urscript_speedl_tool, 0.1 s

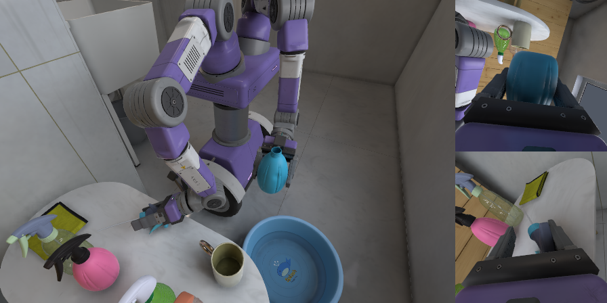R -265 561 323, -94 28 -17, 0 52 85, 68. L 110 447 376, -33 26 -91, 94 0 -34, 83. Camera 1025, -2 68 73, 100 2 0

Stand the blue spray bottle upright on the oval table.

speedl(in_tool([0.033, 0.051, 0.002, 0.00, 0.00, 0.00]), a=5) # right
rq_move(72) # right
speedl(in_tool([0.000, 0.000, 0.000, 0.00, 0.00, 0.00]), a=5) # left
rq_move(46) # left
